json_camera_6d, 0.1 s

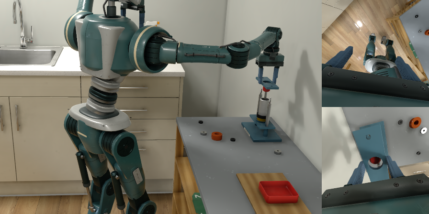R 470 -115 1900, -3 94 35, -100 0 -10, 53. L -132 -381 1986, -4 93 36, 72 27 -64, 110. Base. Camera 1626, 4 -93 -36
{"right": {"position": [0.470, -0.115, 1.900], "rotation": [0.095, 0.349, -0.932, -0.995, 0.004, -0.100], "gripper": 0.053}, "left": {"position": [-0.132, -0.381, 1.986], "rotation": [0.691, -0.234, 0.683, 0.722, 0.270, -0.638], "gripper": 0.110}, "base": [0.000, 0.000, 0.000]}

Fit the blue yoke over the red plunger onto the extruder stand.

{"right": {"position": [0.470, -0.111, 1.901], "rotation": [0.094, 0.349, -0.933, -0.995, 0.004, -0.099], "gripper": 0.044}, "left": {"position": [-0.132, -0.381, 1.986], "rotation": [0.692, -0.234, 0.683, 0.722, 0.270, -0.638], "gripper": 0.110}, "base": [0.000, 0.000, 0.000]}
